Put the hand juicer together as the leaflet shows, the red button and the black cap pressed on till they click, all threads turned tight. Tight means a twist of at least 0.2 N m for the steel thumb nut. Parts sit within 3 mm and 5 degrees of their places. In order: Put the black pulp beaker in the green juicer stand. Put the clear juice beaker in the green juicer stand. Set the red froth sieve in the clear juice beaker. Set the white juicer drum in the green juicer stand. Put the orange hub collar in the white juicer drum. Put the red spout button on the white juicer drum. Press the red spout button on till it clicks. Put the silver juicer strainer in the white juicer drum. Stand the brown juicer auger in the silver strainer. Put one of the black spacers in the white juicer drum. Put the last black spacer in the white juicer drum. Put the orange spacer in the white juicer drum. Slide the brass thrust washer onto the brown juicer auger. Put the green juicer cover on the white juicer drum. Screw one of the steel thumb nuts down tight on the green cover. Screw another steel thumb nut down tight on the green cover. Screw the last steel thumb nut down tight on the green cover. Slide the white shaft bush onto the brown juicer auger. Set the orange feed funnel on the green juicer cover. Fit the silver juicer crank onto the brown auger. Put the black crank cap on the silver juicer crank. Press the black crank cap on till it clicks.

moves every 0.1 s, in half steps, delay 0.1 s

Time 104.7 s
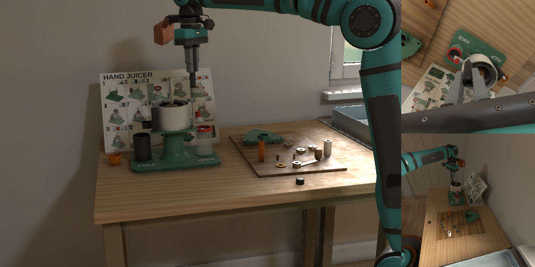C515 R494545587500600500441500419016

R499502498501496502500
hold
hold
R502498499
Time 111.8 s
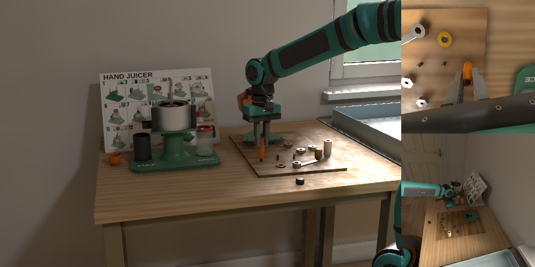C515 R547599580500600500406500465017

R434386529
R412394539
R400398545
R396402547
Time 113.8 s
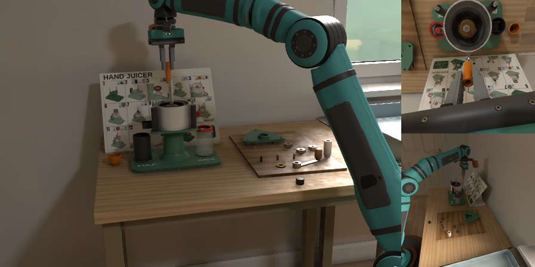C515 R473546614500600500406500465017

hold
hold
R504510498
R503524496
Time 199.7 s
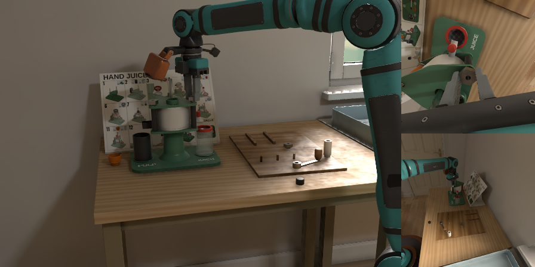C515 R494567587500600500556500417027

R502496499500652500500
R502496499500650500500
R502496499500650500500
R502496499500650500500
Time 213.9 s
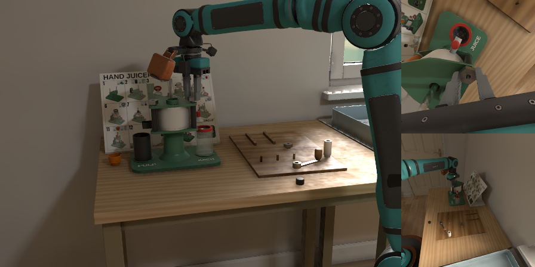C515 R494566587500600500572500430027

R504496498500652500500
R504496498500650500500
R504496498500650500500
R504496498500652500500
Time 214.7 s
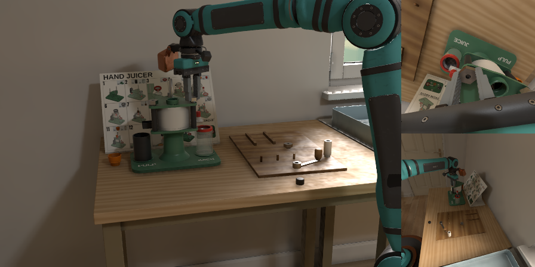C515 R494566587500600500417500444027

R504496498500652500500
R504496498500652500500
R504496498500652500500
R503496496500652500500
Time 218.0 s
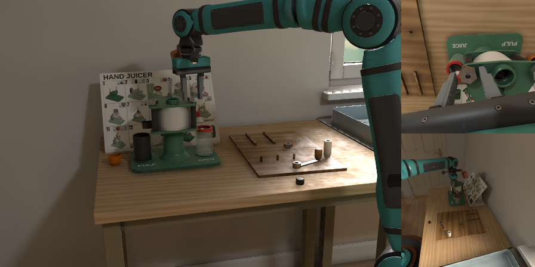C515 R494566587500600500411500454040

R504498498500348500500
R502498499498348501500
R502498499498348501500
R502496499498348501500
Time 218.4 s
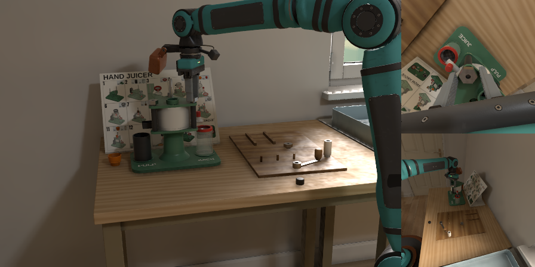C515 R494566587501600500475500403040

R504496498500350500500
R503496496500350500500
R502498499500350500500
R502498499498348501500
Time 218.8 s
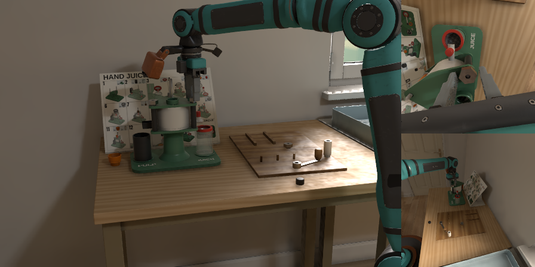C515 R494566587500600500563500422040

R502498499498348501500
R502496499500348500500
R502496499500352500500
R502496499500370500500
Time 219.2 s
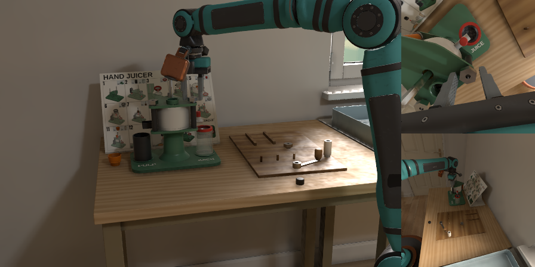C515 R494566587500600500599500484040

R502498499500394500500
R504498498500432500500
hold
hold
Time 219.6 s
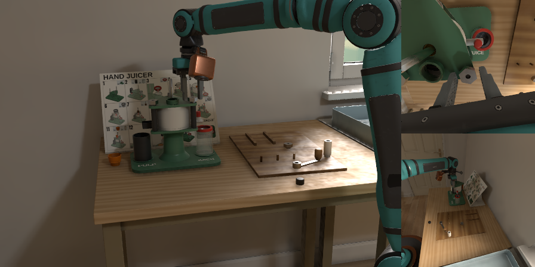C515 R494566587500600500592500539040

R502496499500496500479
hold
hold
hold
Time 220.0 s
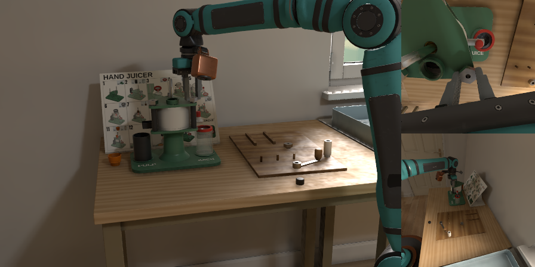C515 R494566587500600500591500542027

R502496499500508500500
R502496499500546500491
R502496499500592500500
R504496498500628500500
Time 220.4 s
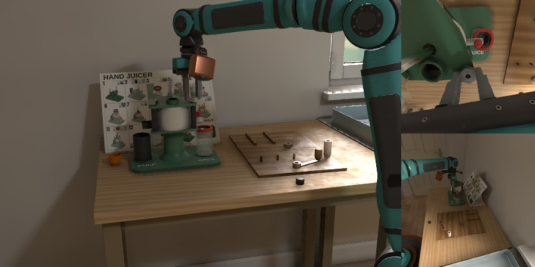C515 R494566587500600500595500531027

R504496498500644500500
R504496498500648500500
R504496498500650500500
R504496498500650500500
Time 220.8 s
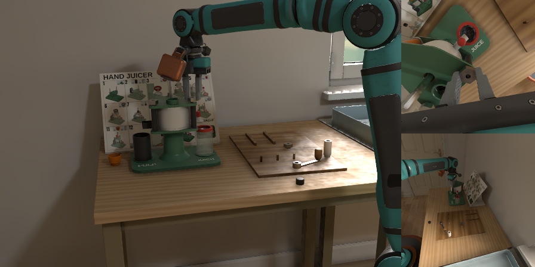C515 R494566587500600500590500456027

R504496498500652500500
R504496498500652500500
R504496498500652500500
R504496498500650500500
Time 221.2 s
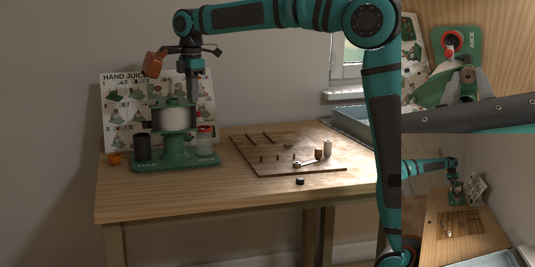C515 R494566587500600500527500404027

R504496498500650500500
R504496498500650500500
R504496498500652500500
R504496498500652500500
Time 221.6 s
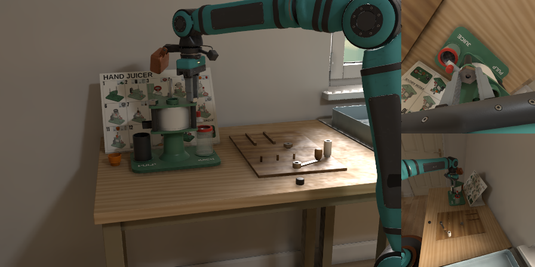C515 R494566587500600500448500415027

R504496498500652500500
R504496498500652500500
R504496498500652500500
R504496498500652500500
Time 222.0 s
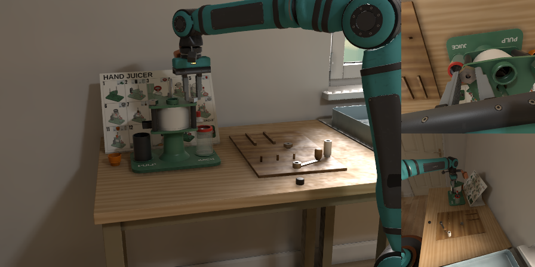C515 R494566587500600500402500482027

R504496498500650500500
R504496498500650500500
R504496498500650500500
R504496498500652500500
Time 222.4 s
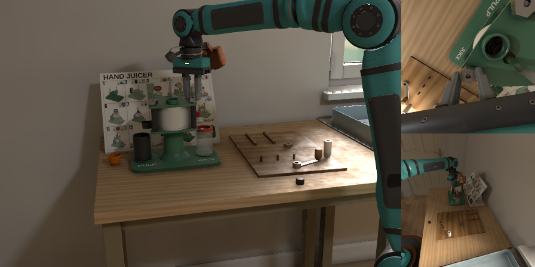C515 R494566587500600500420500561027

R504496498500648500500
R504496498500632500500
R502496499500606500500
R502496499500570500500
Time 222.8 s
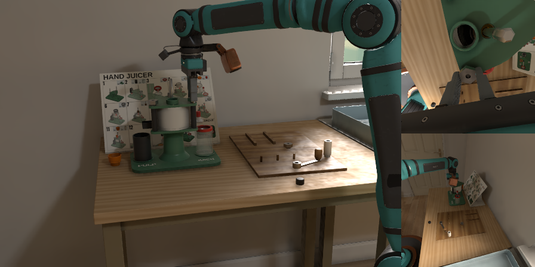C515 R494567587500600500492500600027

hold
R502496499500518500500
hold
hold
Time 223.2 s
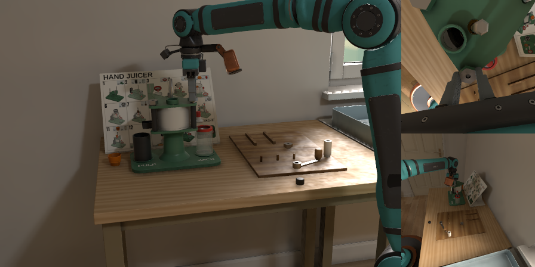C515 R494567587500600500507500600027

hold
R504496498500506500510
hold
hold
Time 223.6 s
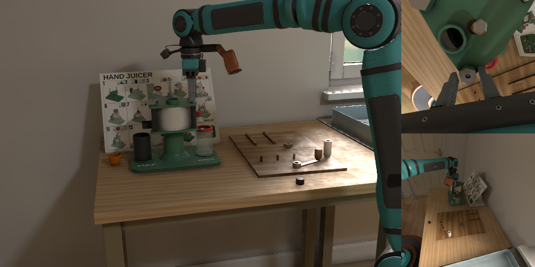C515 R494566587500600500508500600037

hold
R502488499
R502472499
R512460503500490500500
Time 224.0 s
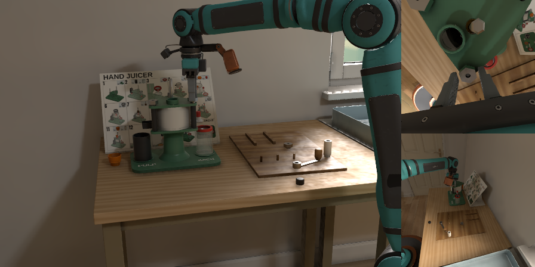C515 R494565587500600500509500600037

R532456507500476500500
R563470517501454502505
R594492526501432502500
R618516535500414500500
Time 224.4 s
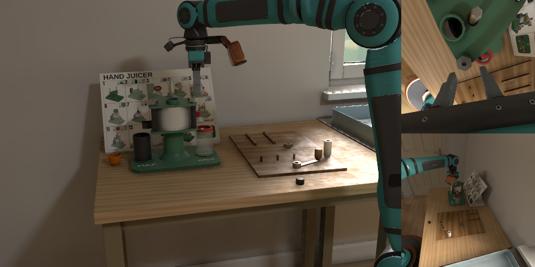C515 R499560589500600500494500600042

R631532538500404500500
R633542539502402499500
R633548539502402499500
R632554537502404499500
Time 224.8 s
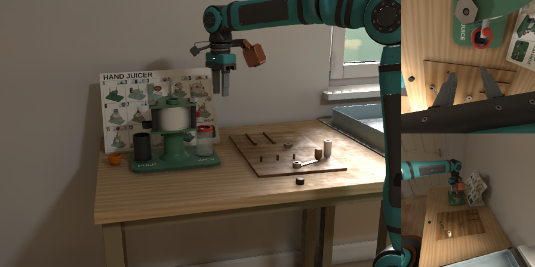C515 R519565595500600499446500584042

R630560536502404499500
R628566537502406499500
R625568536502408499500
R623574535502410499500
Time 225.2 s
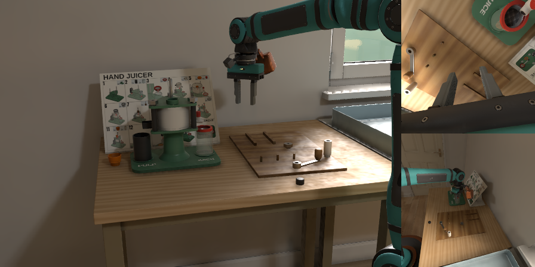C515 R542577602500600500408500540042

R620578534500410500500
R617580533500412500500
R616582534502414499500
R610586532502418499500
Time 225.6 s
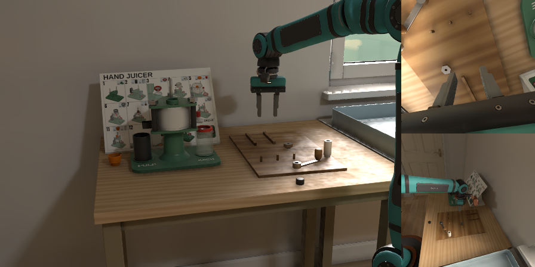C515 R558588607500600499400500498042

R601592527502424499500
R581588521500440500500
R553576515500460500500
R528552507
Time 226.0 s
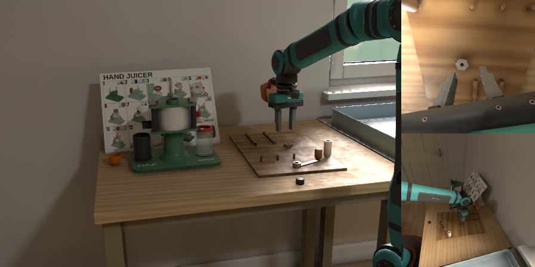C515 R573602612500600499409500459042

R512530503
hold
R502502499
hold
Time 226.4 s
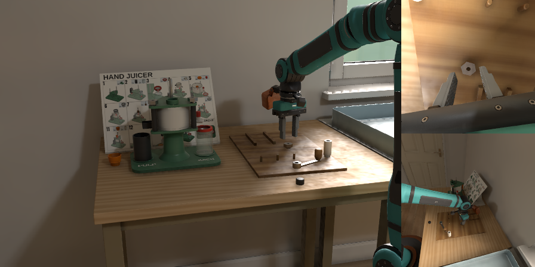C515 R576608612500600499411500454042

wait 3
R499498498
hold
hold
R499506498
R499516498
R499530498
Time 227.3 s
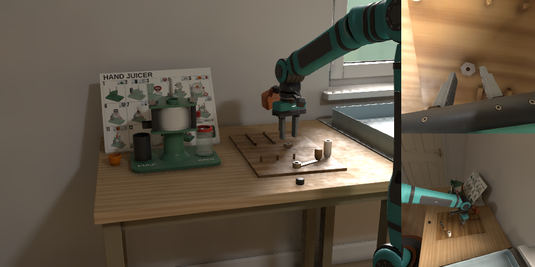C515 R576609612500600500411500454042

R501540497
R501538497
R501528497
R501516497
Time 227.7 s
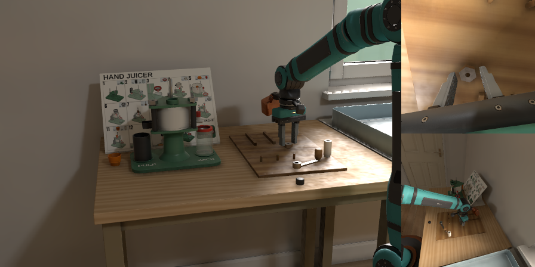C515 R575614612500600499411500454042

R501506497500500500477
hold
hold
hold
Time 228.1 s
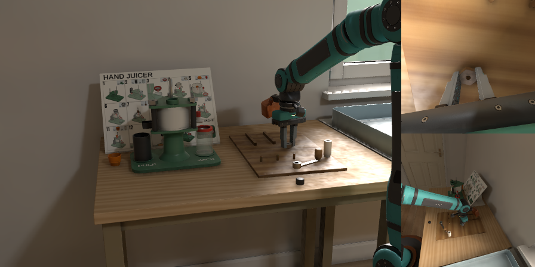C515 R575616612500600499411500454027

R500496500502500499491
R500482500
R496460500500496500500
R475430499501482502500
R451406499500466500500
R420396500500446500500
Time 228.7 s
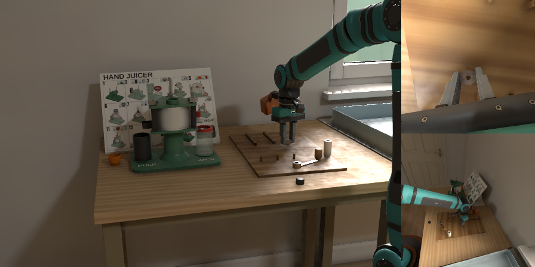C515 R575612612500600500412500452027

R400396499500432500500
R386400498500424500500
R380402499499420503500
R376406499499416503500
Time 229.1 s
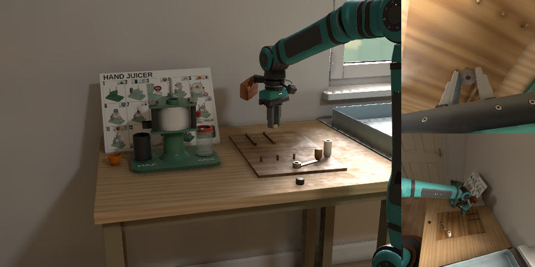C515 R560596612501600500433501426027

R374408500498416501500
R372412501498414501500
R372414501500414500500
R369418500499412503500
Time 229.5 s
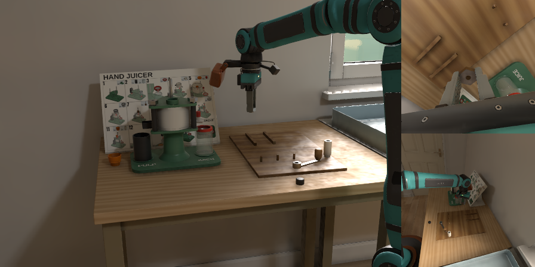C515 R541581613501600500473500404027

R369420500499410503500
R367422499498408501500
R365426500500408500500
R363430501500408500500
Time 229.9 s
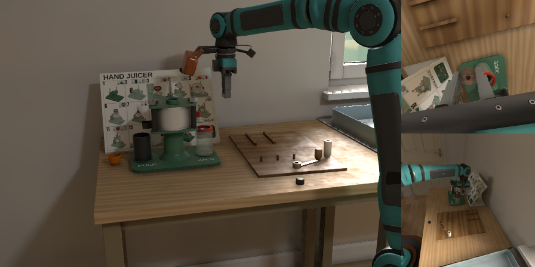C515 R520568613500600500522500402027

R361434501500406500500
R361438501498404501500
R360444500498404501500
R362454499498406501500
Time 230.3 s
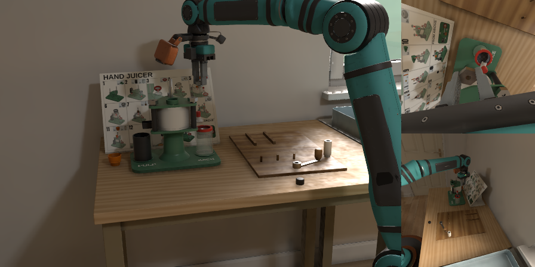C515 R497558613501600500568500426027

R374468500501414502500
R404494499501434502500
R440514500501458502500
R471518500500478500500
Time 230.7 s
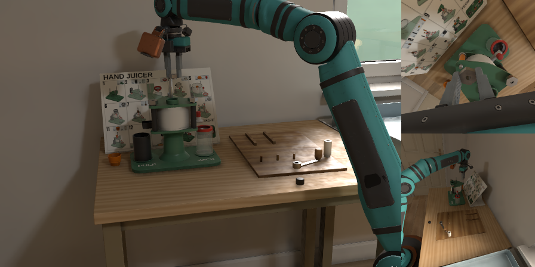C515 R477553613500600500594500466027

hold
hold
R501500497
hold
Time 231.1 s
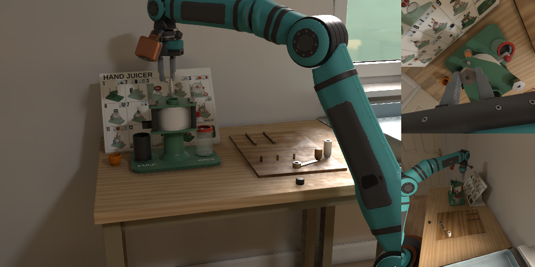C515 R473555614500600500597500475027

hold
R504510498
R504526500
R504542500
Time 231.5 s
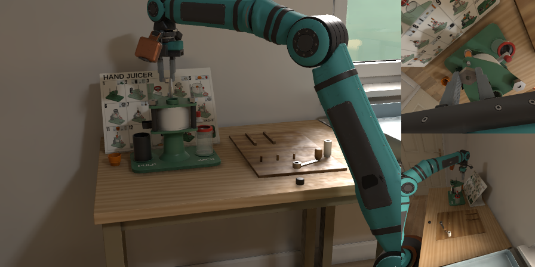C515 R473556613500600500597500475027

R504546500
R504540498
R504528498
R504520498
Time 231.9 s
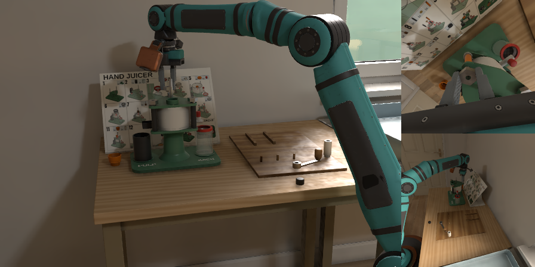C515 R473564614501600500597499475027

R502514499
R502512499
hold
hold
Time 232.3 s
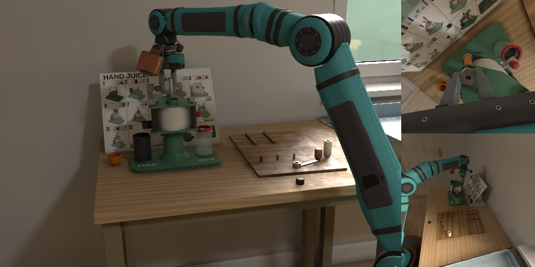C515 R473566614500600500597500475027

hold
R501502497501546502500
R501502497501592502500
R501502497501632502500
R501502497501646502500
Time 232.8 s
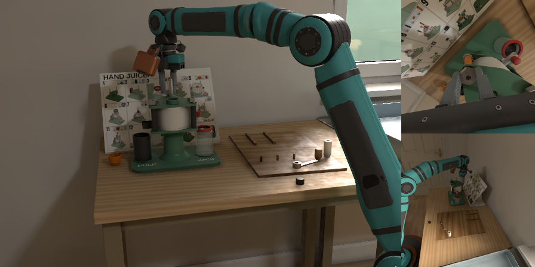C515 R473566614501600500591500458027

R501502497501650502500
R501502497501652502500
R501502497501652502500
R499500498501652502500
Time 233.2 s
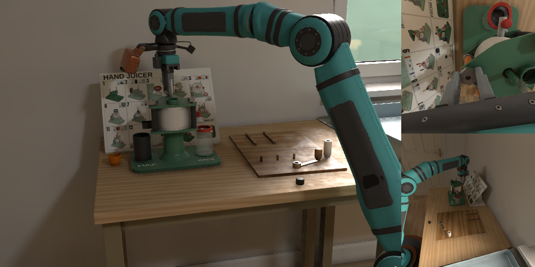C515 R473566614500600500533500406027

R499500498501652502500
R500500500500652500500
R500500500500654500500
R500500500502654499500
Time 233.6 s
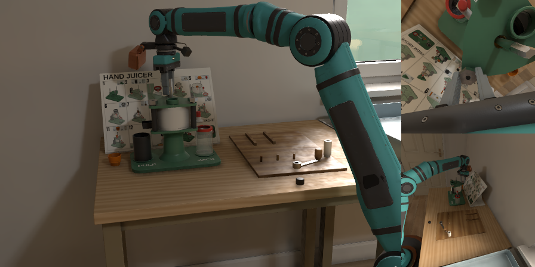C515 R473566614500600499452500412027

R500500500502654499500
R500500500502652499500
R500500500502652499500
R502500499500652500500
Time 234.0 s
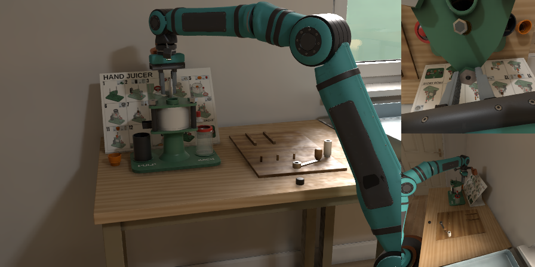C515 R473566614500600500403500477027

R502500499500652500500
R502500499500652500500
R502500499500652500500
R502500499499654498500
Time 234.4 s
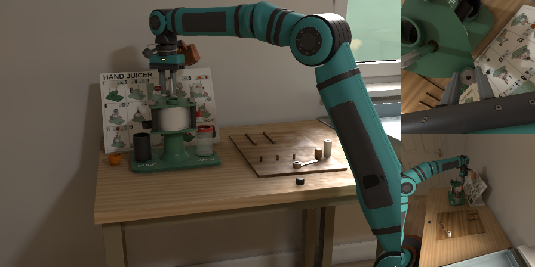C515 R473566614499600500417500556027

R502500499499654498500
R502500499500650500500
R502500499500632500500
R502500499500608500500
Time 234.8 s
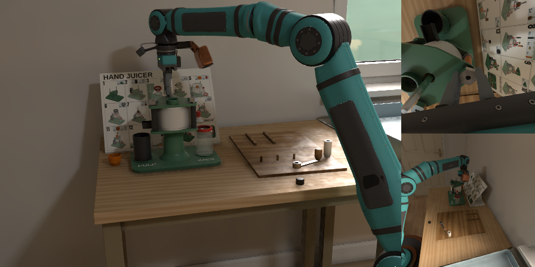C515 R473566614500600500486500599027

R502500499500570500500
hold
hold
hold
